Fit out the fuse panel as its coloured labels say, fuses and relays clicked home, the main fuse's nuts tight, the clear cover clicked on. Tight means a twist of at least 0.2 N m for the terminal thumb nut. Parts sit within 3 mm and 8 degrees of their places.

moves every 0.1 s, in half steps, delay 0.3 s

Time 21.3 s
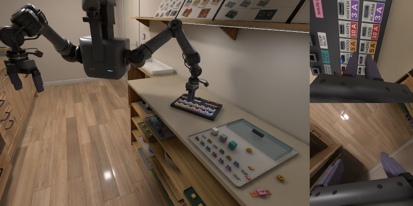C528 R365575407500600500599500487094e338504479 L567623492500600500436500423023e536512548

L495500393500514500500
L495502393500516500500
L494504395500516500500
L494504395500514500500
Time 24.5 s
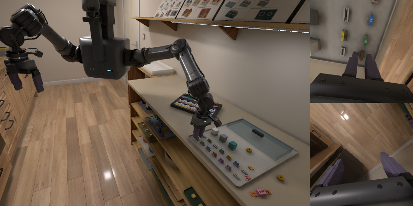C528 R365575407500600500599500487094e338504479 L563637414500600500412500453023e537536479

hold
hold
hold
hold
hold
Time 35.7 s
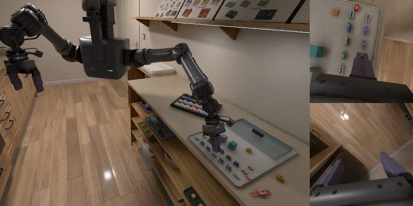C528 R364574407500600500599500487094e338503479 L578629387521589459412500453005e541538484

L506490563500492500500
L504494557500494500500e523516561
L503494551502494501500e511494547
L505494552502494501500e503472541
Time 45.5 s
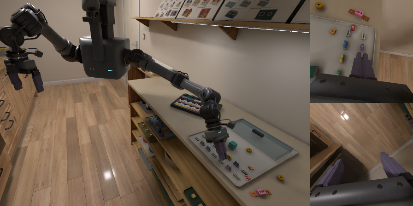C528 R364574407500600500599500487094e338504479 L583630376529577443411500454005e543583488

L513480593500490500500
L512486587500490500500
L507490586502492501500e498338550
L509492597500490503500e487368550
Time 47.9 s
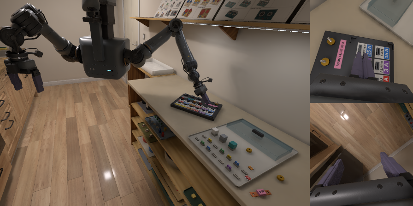C528 R364575407500600500599500487094e338504479 L599626494554576465445500416005e534511552

hold
L498502499
L498506499
L500510500
L500512500
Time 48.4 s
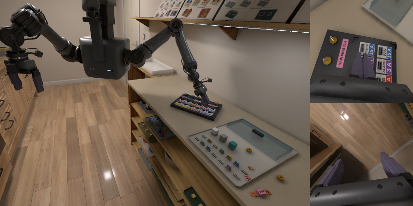C528 R365575407500600500599500487094e338504479 L599627494554576465445500416005e534511552

L500514500
L500514500
L499516502
L499522502
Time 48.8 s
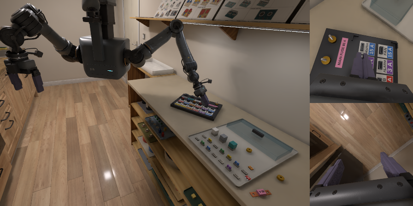C528 R365575407500600500599500487094e338504479 L599629494554576465445500416005e535512552

L499524502
hold
L500522500
hold
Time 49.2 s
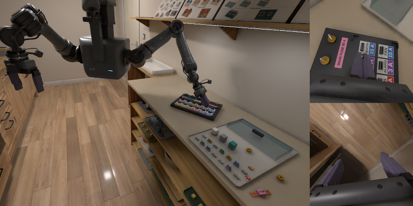C528 R365575407500600500599500487094e338504479 L599629494555576464445500416005e535513552

hold
L500510500
L500504500500500500518
L500500500e500504507
hold
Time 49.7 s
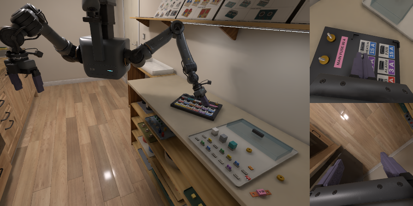C528 R365575407500600500599500487094e338504479 L599630494554576464445500416005e536513552

hold
hold
hold
hold
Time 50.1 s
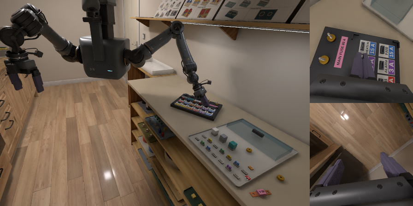C528 R365574407500600500599500487094e338504479 L599630494554576464445500416017e536514552

L500490500
L500476500
L496470482502504501500
L488470455504508505500
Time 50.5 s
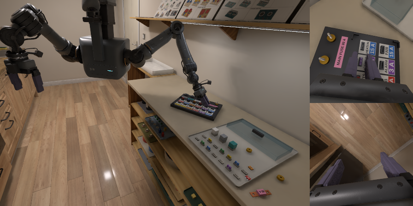C528 R365574407500600500599500487094e338504479 L599630494554576464445500416023e536513553

L480476424506510509500
L476484407507512510500
L474492395507514510500
L474494395507514510500
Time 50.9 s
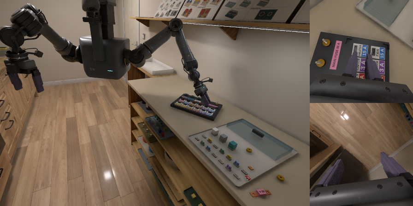C528 R365575407500600500599500487094e338504479 L597623485550579464441500419023e534509549

L472496394507514510500
L472498394509514509500
L472500394509516509500
L472502394509516509500
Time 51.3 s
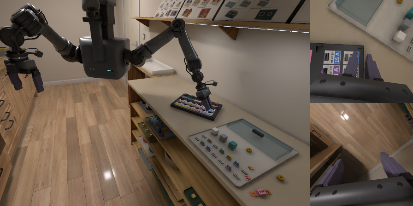C528 R365575407500600500599500487094e338504479 L591622462539584464433499426023e539512537

L474504395509514509500
L472504394510514507500
L473504397510514507500
L474506405510514507500
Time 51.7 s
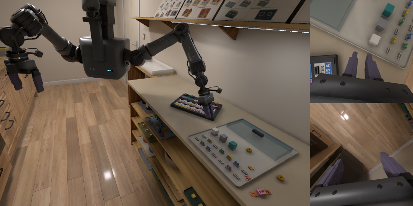C528 R365575407500600500599500487094e338504479 L585622438530589466425500434023e544519522

L477508412508512506500
L479508419507510505500
L482508426507510505500
L481512427507510505500
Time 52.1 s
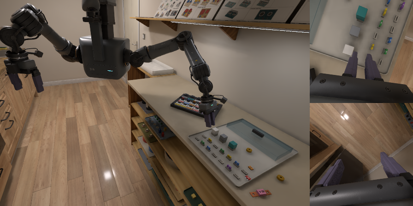C528 R365575407500600500599500487094e338504479 L579624417522593470419500442023e546528505

L480516424508512506500
L481522430508514506500
L483528448508514506500
L488528469508510503500
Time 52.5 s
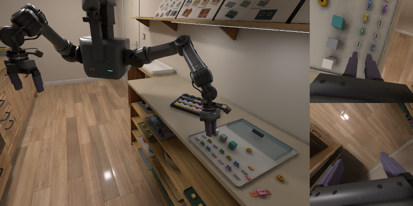C528 R365575407500600500599500487094e339504479 L575626401516595474414500448023e539531485

L495514487
L501504496500502500500
L502500501
hold
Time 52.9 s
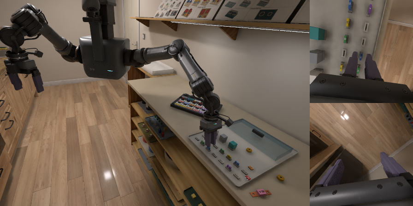C528 R364574407500600500599500487094e338504479 L572631393511597478411500455023e533536474

L500504500
L502516501500496500500
L503524502
L502526501500498500500
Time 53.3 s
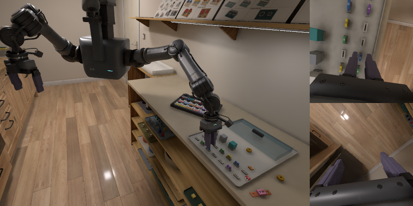C528 R365574407500600500599500487094e338504479 L573631393511597478411500455023e533536474

L500520500
L500512500
hold
hold
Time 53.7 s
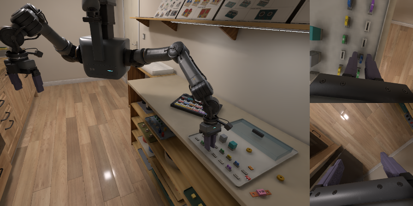C528 R364574407500600500599500487094e338504479 L573637393511597478411500453023e533539473

L500498500500500500478
hold
hold
hold
hold
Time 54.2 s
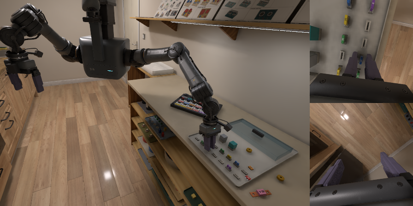C528 R365575407500600500599500487094e338504479 L573637393511597478412500453013e533539473

hold
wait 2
L500486500
L502470504500498500500
L509460521500494500500
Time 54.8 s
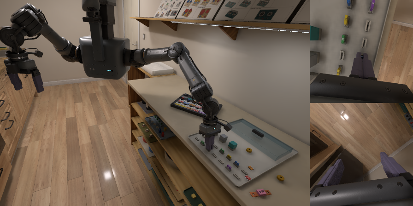C528 R365575407500600500599500487094e338504479 L573637393511597478411500453005e533539473

L518458544502492501500
L528464571502488501500
L533472588500486500500e546484587
L535480599500486500500e548492595
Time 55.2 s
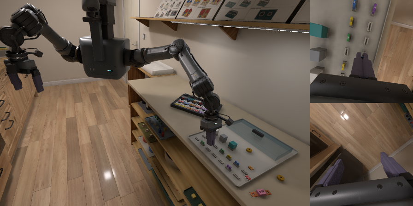C528 R364574407500600500599500487094e338504479 L575629398512597479413500450005e536534478

L535486599502488501500e532484586
L535490599502486501500e521480581
L537492600500486500500e516482580
L537496603500486500500
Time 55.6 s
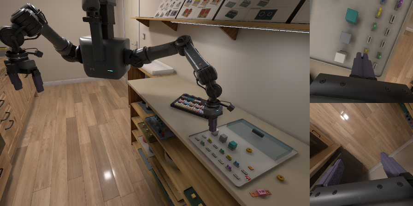C528 R365574407500600500599500487094e338504479 L582624419514597480419499442005e545530498

L537496600502486501500
L537496600503486500500
L537498600501486498500
L537502603500486500500
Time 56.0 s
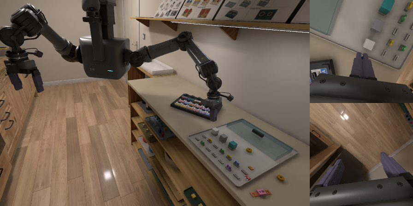C528 R365575407500600500599500487094e338504479 L590623441516597481426499433005e547526515

L537504600500486500500
L537504600500486500500
L538506598500486500500
L534510593500486500500
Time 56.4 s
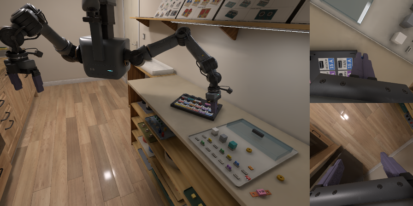C528 R365575407500600500599500487094e338504479 L599623463518597483433500426005e545520528

L528514581500488500500
L522518559500488500500
L515518540500490500500
L508512520501494498500
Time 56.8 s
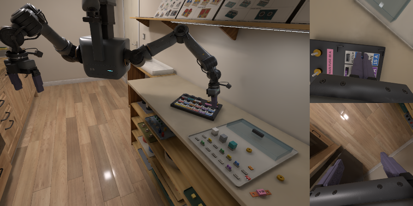C528 R365575407500600500599500487094e338504479 L606625483519597485441499419005e543519538

hold
hold
hold
L501504498
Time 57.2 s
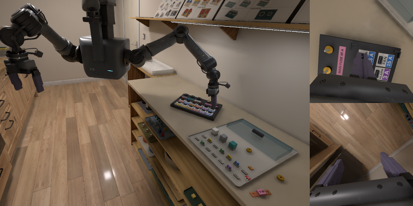C528 R364575407500600500599500487094e338504479 L608628488521597486445500416005e544520539

L501510498499500502500
L500512500
L500512500
L500514500
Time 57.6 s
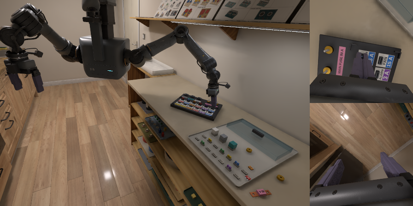C528 R365574407500600500599500487094e338504479 L608629488520597486445500416005e544520539

L500516500
L500518500
L499524502
hold
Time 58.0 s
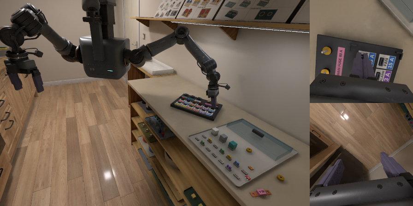C528 R365574407500600500599500487094e338504479 L608630488520597486445499416005e545521539

hold
L500522500
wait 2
L500514500
L500506500
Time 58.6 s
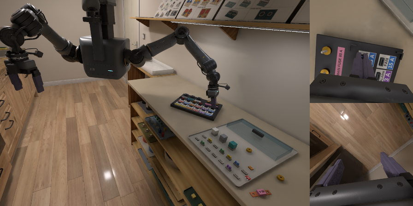C528 R365575407500600500599500487094e338504479 L608631488520597486445499416005e545521539

L500496500
L500488500
L500482500
L500486500
L500498500
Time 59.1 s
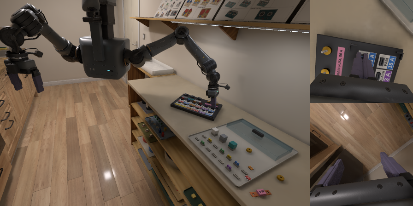C528 R365575407500600500599500487094e338504479 L608630488520597486445499416005e544521539

L500508500
L500508500
hold
hold
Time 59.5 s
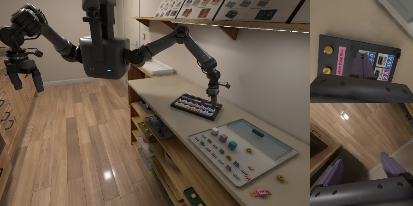C528 R365574407500600500599500487094e338504479 L608629488520597486445499416005e544520539

L500504500
L500508500
L500508500
L500508500
L500510500503500500500
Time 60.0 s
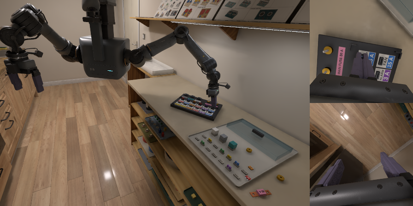C528 R365574407500600500599500487094e338504479 L608630488520597486445499416005e544521539

L500512500
L499510502500500500500
L499510502
hold
